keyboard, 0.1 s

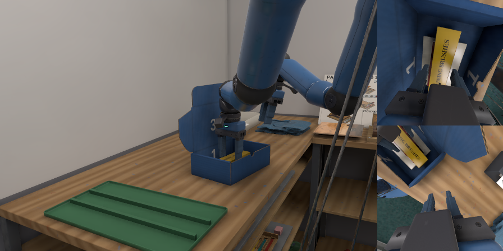R 286 247 1196, -22 98 2, -28 -8 96, 30. L 135 342 1061, 0 100 0, 74 0 -67, 57. Base. Camera 394, -1 21 98, 100 3 0

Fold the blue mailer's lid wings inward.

L> r23
